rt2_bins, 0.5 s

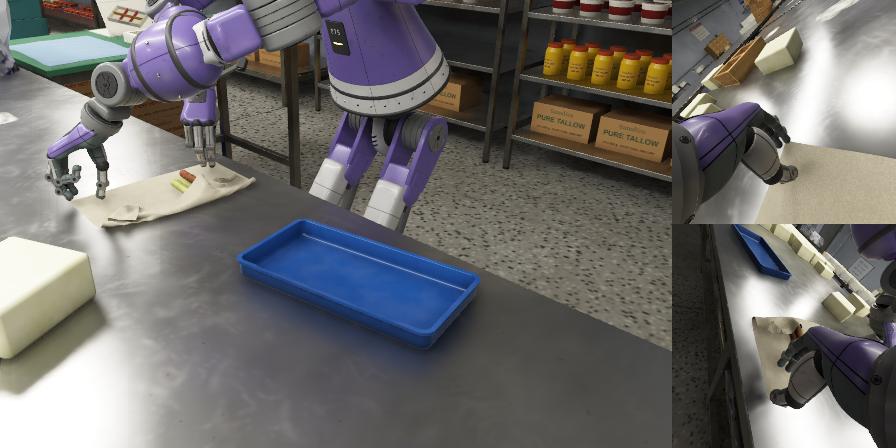R 322 -82 24, 0 -1 -100, 67 74 -1, 37, tips 15 21 124, 24 73 126, 7 72 125, -10 40 66. L 578 -83 24, 0 0 -100, -66 75 0, 37, tips 15 -21 124, 24 -72 125, 6 -73 126, -10 -40 66. Base. Camera 944 931 466, -62 -64 -46, -72 69 0

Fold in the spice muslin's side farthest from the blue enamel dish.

0 128 128 119 128 128 128 162 128 130 128 128 126 128 127 126 128 128 128 128 128 128 119 128 128 128 163 128 126 128 128 130 128 128 130 128 128 128 128 128 128 128
